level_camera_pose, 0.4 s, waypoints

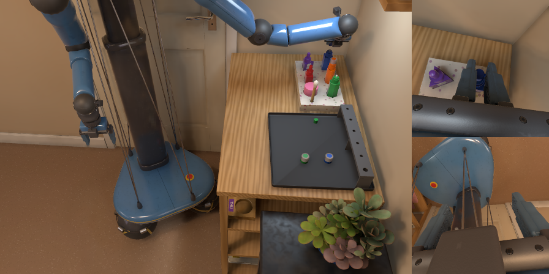R -474 1014 968, -4 99 13, -100 -3 -6, 94. L 504 826 1337, 7 71 70, 100 0 -10, 17. Base. Camera 1821, -3 72 69, 100 5 0
R381753492496599513400497494094 L626706584507571570600500490017 B500500500

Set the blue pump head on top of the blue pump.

R381754492496599514400497494094 L626709584507571570599500490009
